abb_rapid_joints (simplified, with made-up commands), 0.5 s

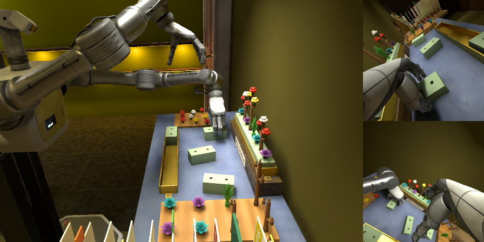R joints 111 32 -63 71 -105 94 -119, 648 67 380, 0 0 -100, 100 0 0, 104, tips 9 -10 133, 25 112 135, 7 113 135, -11 113 131. L joints 68 35 -44 59 96 -78 -55, 774 164 35, 0 0 -100, -10 99 0, 66, tips 12 -10 134, 26 -92 135, 7 -92 136, -11 -44 71. Torso joints 628. Base. Camera 640 -918 586, -2 91 -42, 100 0 -5
T_ROB_R: MoveAbsJ [111.3,32.2,-63.5,70.5,-104.6,93.8,-119.3], v10, fine, tool0;
T_ROB_R: g_MoveTo 103.7;
T_ROB_R: Set_thumb [8.8,-10.0,133.1];
T_ROB_R: Set_index [24.9,112.2,134.9];
T_ROB_R: Set_middle [6.5,112.7,135.3];
T_ROB_R: Set_ring [-11.4,113.1,131.3];
T_ROB_L: MoveAbsJ [67.6,35.1,-44.4,59.3,95.8,-78.0,-54.9], v10, fine, tool0;
T_ROB_L: g_MoveTo 66.3;
T_ROB_L: Set_thumb [11.9,-9.7,134.0];
T_ROB_L: Set_index [26.1,-92.4,135.4];
T_ROB_L: Set_middle [6.9,-92.0,135.5];
T_ROB_L: Set_ring [-11.2,-43.7,71.1];
Set_torso [628.0];
Set_base [0.0,0.0,0.0];

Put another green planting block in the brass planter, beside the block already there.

T_ROB_L: MoveAbsJ [67.5,35.2,-44.3,59.3,95.8,-77.9,-54.9], v10, fine, tool0;
T_ROB_L: g_MoveTo 55.3;
T_ROB_L: Set_thumb [12.9,-14.7,134.0];
T_ROB_L: Set_index [26.0,-86.2,135.4];
T_ROB_L: Set_middle [6.9,-85.7,135.6];
T_ROB_L: Set_ring [-11.2,-43.7,71.2];
Set_base [-0.1,0.1,0.0];
